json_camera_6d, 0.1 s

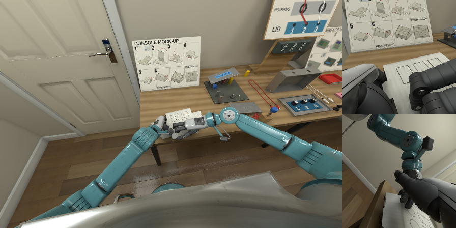R 60 88 572, -41 43 80, -91 -16 -37, 0, tips 64 96 80, 23 81 105, 5 84 110. L 2 69 612, 58 34 74, 26 78 -57, 25, tips 15 -19 124, 15 -74 126, 6 -43 74. Base. Head -10 54. Camera 1373, 0 -59 -81
{"right": {"position": [0.060, 0.088, 0.572], "rotation": [0.034, 0.886, -0.462, -0.913, -0.160, -0.375], "gripper": 0.000, "thumb": [0.064, 0.096, 0.080], "index": [0.023, 0.081, 0.105], "middle": [0.005, 0.084, 0.110]}, "left": {"position": [0.002, 0.069, 0.612], "rotation": [0.767, -0.529, -0.363, 0.265, 0.777, -0.572], "gripper": 0.025, "thumb": [0.015, -0.019, 0.124], "index": [0.015, -0.074, 0.126], "middle": [0.006, -0.043, 0.074]}, "base": [0.000, 0.000, 0.000], "head": [-0.173, 0.942]}

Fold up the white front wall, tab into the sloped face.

{"right": {"position": [0.062, 0.090, 0.574], "rotation": [0.059, 0.907, -0.418, -0.919, -0.113, -0.377], "gripper": 0.000, "thumb": [0.064, 0.096, 0.079], "index": [0.023, 0.081, 0.105], "middle": [0.005, 0.083, 0.111]}, "left": {"position": [0.000, 0.074, 0.621], "rotation": [0.767, -0.544, -0.339, 0.265, 0.751, -0.605], "gripper": 0.004, "thumb": [0.016, -0.036, 0.121], "index": [0.017, -0.056, 0.121], "middle": [0.006, -0.043, 0.072]}, "base": [0.000, 0.000, 0.000], "head": [-0.172, 0.942]}
